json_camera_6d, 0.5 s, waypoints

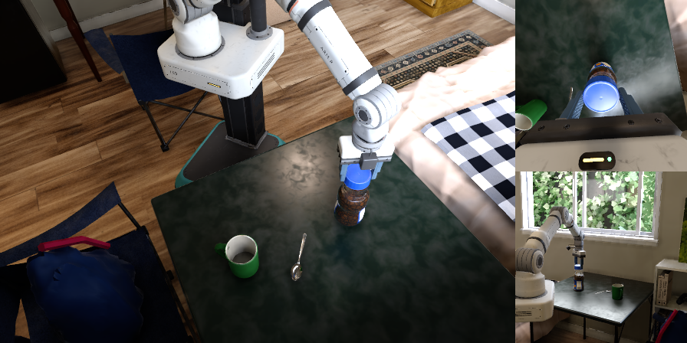R 242 7 878, 6 59 80, 100 -7 -2, 64. Camera 1610, -6 -60 -80
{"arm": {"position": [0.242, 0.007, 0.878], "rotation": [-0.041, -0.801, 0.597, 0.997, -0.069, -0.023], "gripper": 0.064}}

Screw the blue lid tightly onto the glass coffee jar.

{"arm": {"position": [0.244, 0.011, 0.882], "rotation": [-0.043, -0.798, 0.601, 0.997, -0.073, -0.026], "gripper": 0.052}}
